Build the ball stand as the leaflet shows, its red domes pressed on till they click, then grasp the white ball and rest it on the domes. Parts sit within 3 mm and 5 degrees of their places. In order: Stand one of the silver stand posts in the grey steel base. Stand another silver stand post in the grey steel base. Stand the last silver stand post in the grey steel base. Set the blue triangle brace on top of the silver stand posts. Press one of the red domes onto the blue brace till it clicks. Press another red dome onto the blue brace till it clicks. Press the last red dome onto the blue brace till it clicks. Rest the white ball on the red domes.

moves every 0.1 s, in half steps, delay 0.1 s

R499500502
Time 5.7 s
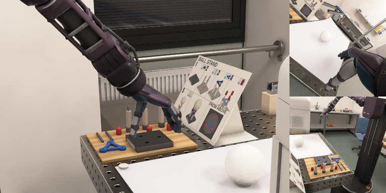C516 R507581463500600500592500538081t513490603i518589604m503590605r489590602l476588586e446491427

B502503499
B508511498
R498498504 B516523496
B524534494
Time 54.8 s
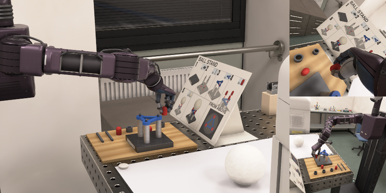C516 R519620627501600500578499563015t513524605i520552605m505552605r492534549l482533544e487563549

R470458434e503470425
R477474448499500502500i499494498r499501499l500501500e499482443
R484494467e499492464
R490508482
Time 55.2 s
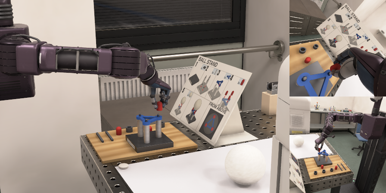C516 R514612615501600501577499563015t513525605i520552605m505552605r492535548l482534543e488556534

hold
hold
hold
R497500501
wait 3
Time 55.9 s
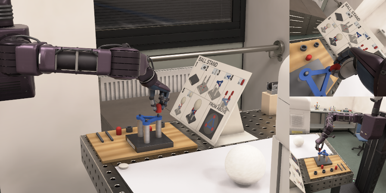C516 R513614613500600500577500563015t513524605i519552605m505552605r491535548l482535543e488556532

R497504501
R497508501
R497512501
R497514501
R497514501
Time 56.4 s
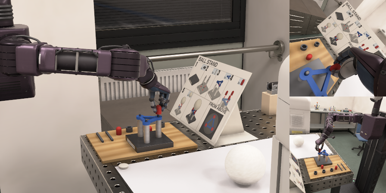C516 R513615613500600500577500563015t513524605i519552605m505552605r491535548l482535543e488557532

R497516501t500512497r500501499l500500499
R497516501
R497518501
R497516501
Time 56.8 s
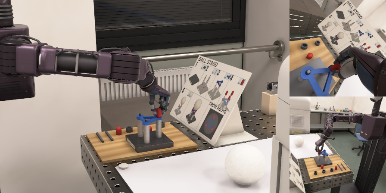C516 R513618613500600500577500563015t513524605i519552605m505552605r491536547l482535542e487559532

R497518501
hold
hold
R500504500
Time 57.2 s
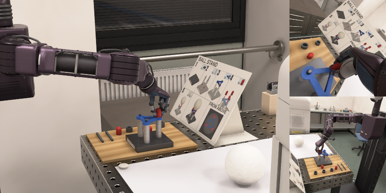C516 R513619613500600501577499563015t512524605i519552605m505552605r491536547l482535542e487560532

R500496500
R500488500
R497484501
hold
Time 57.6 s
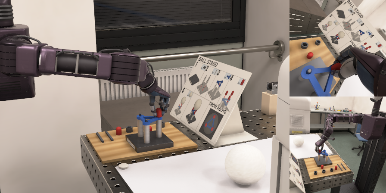C516 R513619613500600500577500563015t512525605i519552605m505552605r491536547l482535542e487560532

R497490501
hold
hold
hold
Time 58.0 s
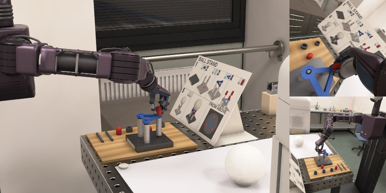C516 R513617613500600500577500563015t512525605i519552605m505552605r491536547l482535542e487559532

R497508501
R497514501t500509497i500497499m500496498
Rt500503500i500499500m500498500
Rt500499500i500501500m500501500
Rt500497500i500503500m500503500
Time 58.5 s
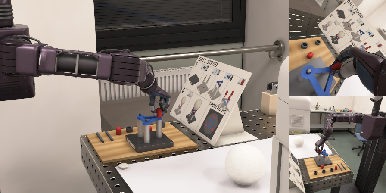C516 R513619613500600500577500563015t512524605i520552605m505553605r491536547l482535542e487560532

Rt500495500i500505500m500505500
R497498501t500493499i500509500m500509499r500499504l501498502
R497494501t500495500i500506500m500506500r500499503l500499504
R497482501t500498500r500498506
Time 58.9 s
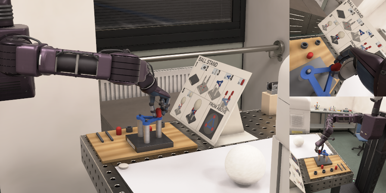C516 R513619613500600500577500563025t512519605i520557605m505558605r491536547l482534543e487560532

R497470503m501501500r500500503l500500505
R493470510500502500500m501500500r500500503
R488482521500504500500r500500502l501499503
R480506544500508500500l500500501e502504545
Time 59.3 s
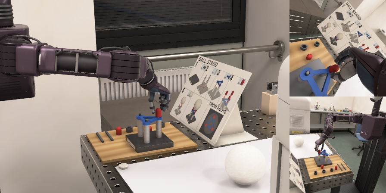C516 R513615613500600500578500563031t512517605i520561605m505561605r491535553l482533548e488558532

R474528563500512500500r500500502l501500501e500514568
R467552577500516500500
R468566582498518499500r500500501
R470570572498516499500r500499501
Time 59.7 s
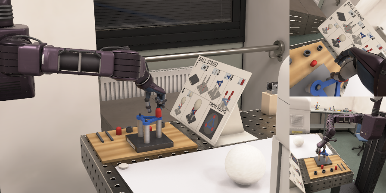C516 R509619624500600500582500558031t512517605i520561605m506561605r491534555l482533550e488561543

R475566557501512498500
R483556534501508498500
R491542516
R497522503
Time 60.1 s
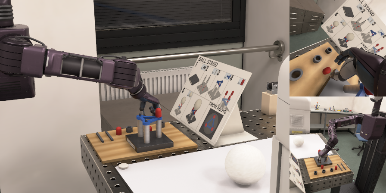C516 R505632635500600500586500550031t512517605i520561605m506561605r492534556l482533550e484570557

hold
R498500499
hold
R497500501500502500500
hold
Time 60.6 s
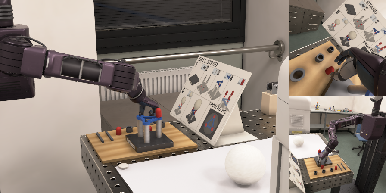C516 R505635635500600500587500550031t512517605i520561605m506561605r492534556l482533550e483572558

hold
hold
R500508500
R500518500
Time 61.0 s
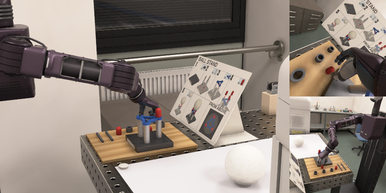C516 R505635635500600500587500549031t512517605i520561605m506561605r492534556l482533550e483572558

R498530499
R497532501e493514506
R497530501e493512506
R497522501
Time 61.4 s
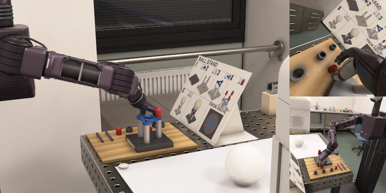C516 R505641635500600500587500549031t512517605i520561605m506561605r492534556l482533550e482575558

R497514501
hold
R497500501
Rt500506500i500496500m500495500
hold
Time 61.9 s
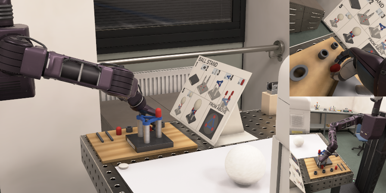C516 R505643635500600500587500549031t512517605i520561605m506561605r492534556l482533550e481576559

Rt500506500i500496500m500495500
Rt500505500i500496500m500495500
Rt500505500i500496500m500495500
Rt500503500i500496500m500495500
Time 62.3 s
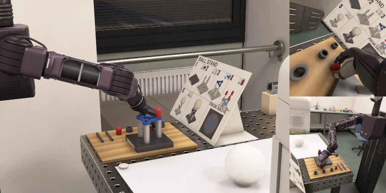C516 R505643635500600500587500549020t512523605i520556605m506556605r492534556l482533550e481576559

Rt500500499i500496500m500500499
Rt501506499i500499500m500497499
Rt501511497i499498499m499496498r500500498l500500499
Rt501514496i499497499m499494498l500500498
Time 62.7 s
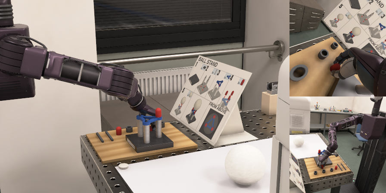C516 R505643635500600500587500549018t512523605i520553605m506554605r492534556l482533550e481576559

R497496501t501511497i499497499m500495498r500500497
R497484501i499496499m500494498l501500498
R498464499i499495499r500500498l501500498
R494434493r500500498
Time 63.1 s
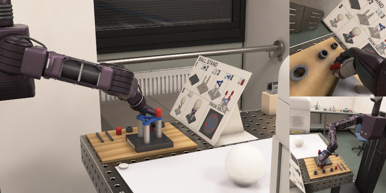C516 R505642635500600500587500549016t513526605i520554605m505554606r492533553l482533548e481576559

R492412483e523444469
R484398467t500510497i500494498r500500498l500500498
R477398453t500512497m500493498r500500498
R472408441t500512496i499494498m500493497r500500498l500500498e521424439
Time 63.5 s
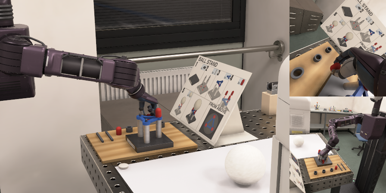C516 R504628632500600500587500549016t513526605i520554606m505554606r492533551l483533546e485567554

R470422436500498500500r500501498e516412439
R472446439t501513496l500501499e511418452
R475470449l500501499e503442460
R483496468e501464478
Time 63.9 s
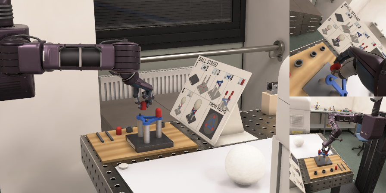C516 R499613621501600501587499550015t512526604i520554605m505554605r492534549l482533544e488553543

R490512484r500501499l500501499e500482496
hold
R496506500
hold
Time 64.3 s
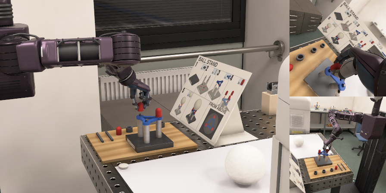C516 R497613616500600501587499550015t512526604i520554605m505554605r492535548l482535543e488548541

Rr499501499
hold
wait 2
R497504501
R497508501
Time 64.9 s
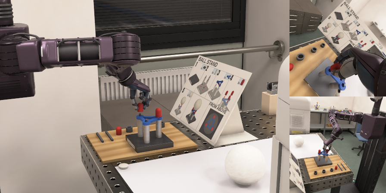C516 R496614616500600500587500550015t512526604i520554605m505554605r491536547l482535543e488548540

R497510501
R497510501
R497508501
R497510501
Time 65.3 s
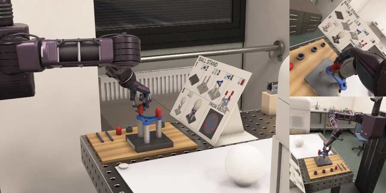C516 R496615616500600500587500550015t512526604i520554605m505554605r491536547l482535543e488550541

R497512501
R497516501
R497516501
R497516501
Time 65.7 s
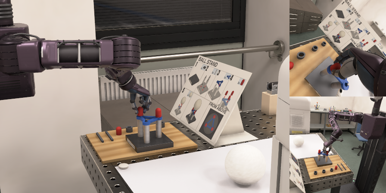C516 R496618616500600500587500550015t512526604i520554605m505554605r491536547l482535543e488551541

R497516501
R497518501
R499518502
Rt500513496m500495499
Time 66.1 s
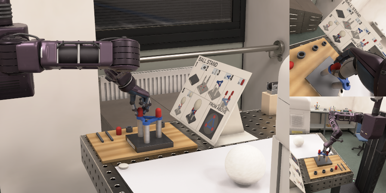C516 R496619616501600501587499550015t512525604i520553605m505553604r491536547l482535543e488553541

R500508500
R500496500
R498486499
R497484501
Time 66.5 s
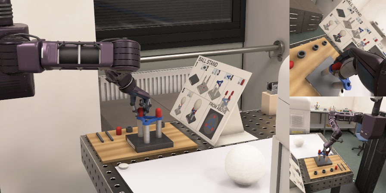C516 R496620616500600500587500550015t510526604i520553605m505554605r491536547l482535543e488553541

Rt502509498i500496499m500495499
R497492503m500495498
Rt503510498i499495499m500494498
Rt502512497i499494498
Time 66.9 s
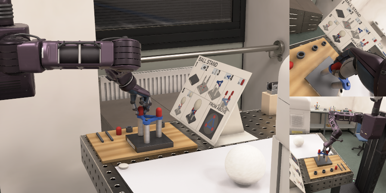C516 R497618616500600500587500550015t511526604i520554605m505554606r491536547l482535543e488552541

Rm500493497
hold
hold
R496506500t502512496
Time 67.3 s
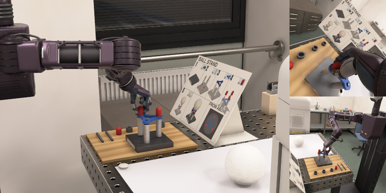C516 R497618616500600500587500550015t512526605i520553605m506554606r491536547l482535543e488552541

R496512500t502509497i499495498m499495498
R497512501t501503499i500498499m500498499
R497502501t500499500i500501500m500501500
Rt499497500i500504500m501504500
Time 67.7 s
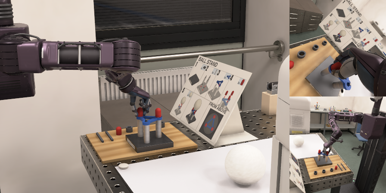C516 R496620616500600500587500550016t512525605i521553605m505553605r491536547l482535543e488553541

Rt499496500i500506500m500506500
R499498502t500492500i500509501m500508500r500500503l500500502
R499494502t501494500i500505501m500505500r500499503l500499503
R497482501i499502500r500498506l501498505
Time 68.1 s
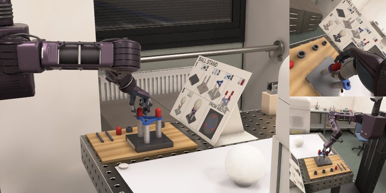C516 R496619616500600500587500550029t512519605i521561605m506560605r491536548l482535544e488553541

R497468503t501499500r500500504
R490460507500498500500r500500503l500500503
R482460516500496500500r500500502l500500501
R464474532500492500500l500500501e498478530
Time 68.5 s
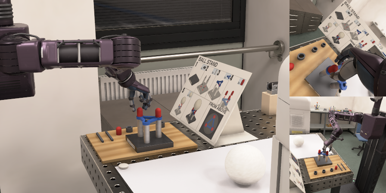C516 R496614617500600500586500550032t513517605i520561605m506562605r491535553l482533548e488550540

R446492548498490499500l500500501e495472555
R432518559498488499500r500500501e491490573
R427536566500488500500r500500501e489516578
R431562561500488500500l501500501e488544576
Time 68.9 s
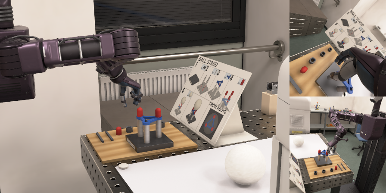C516 R486614626501600500583500556032t513517605i520561605m506562605r491534554l482533549e487546549

R439572554500488500500
R454580539500490500500
R469576525500490500500
R484560510
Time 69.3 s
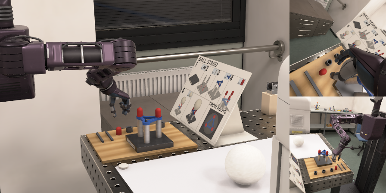C516 R475627635500600500579500562032t513517605i520561605m506562605r491534555l482533550e485556562

R494542504
R497522501
hold
hold
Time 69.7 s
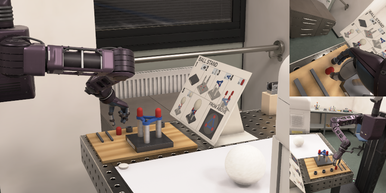C516 R474635636500600500577500563032t513517605i520561605m506562605r491534555l482533550e483563564

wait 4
R500500500
hold
hold
R498500499
hold
hold
R497508501
R497520501
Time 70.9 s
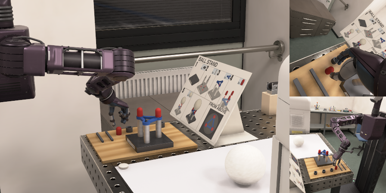C516 R475635635500600500577500563032t513517605i520561605m506562605r491534555l482533550e483563564

R497530501
R497534501
R497530501
R498526499
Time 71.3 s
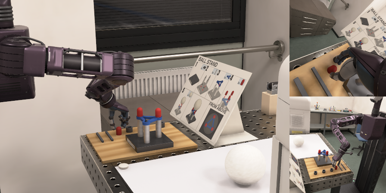C516 R475640636500600500577500563032t513517605i520561605m506562605r491534555l482533550e482567564

R498514499
hold
Rm499500500
R498504499499500502500t500506499i500496500m499495500
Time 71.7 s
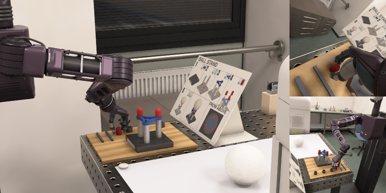C516 R474643636501600500577499563032t513517605i520561605m506561605r491534555l482533550e482569565

hold
R500502500t500505500m500496500
Rt500503500i500496500m500495500
Rt500503500
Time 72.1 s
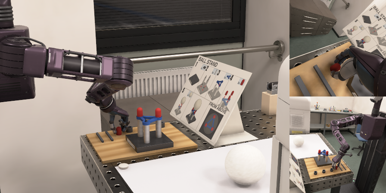C516 R474643635500600500577500563023t513522604i520558605m505557605r491534555l482533550e482570564

Rt500504500i500496500m500495500
Ri500496500m500495500
Rt500499500i500496500m501500500
Rt500502499i500501500m500499499
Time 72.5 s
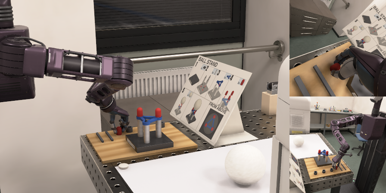C516 R475643635500600500577500563018t513523605i520554605m505553606r491534555l482533550e482570564

Rt500507498i500499499m500497498l500500499
Rt501512497i500498499m499495498r500500498l500500498
Rt501513497i499495499m500494498
R497496501i499495499m500493498r500500498l501500498
